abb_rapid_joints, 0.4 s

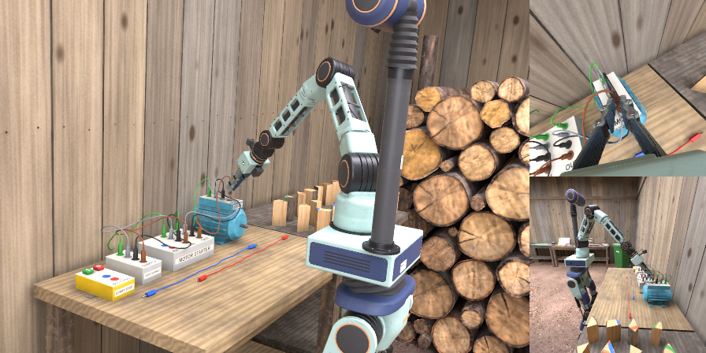R joints 49 42 22 98 -18 1 -3, 651 -333 218, 66 -20 -72, -29 -96 0, 13. Torso joints 426. Base. Camera -438 1335 646, 49 -85 -19, -86 -51 6
MoveAbsJ [48.6,41.7,21.8,98.1,-17.9,0.5,-2.9], vmax, fine, tool0;
g_MoveTo 12.8;
Set_torso [426.2];
Set_base [0.0,0.0,0.0];

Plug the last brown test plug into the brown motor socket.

MoveAbsJ [48.8,42.7,21.3,100.3,-18.3,-4.6,-3.5], vmax, fine, tool0;
g_MoveTo 7.0;
Set_base [0.1,0.1,0.0];
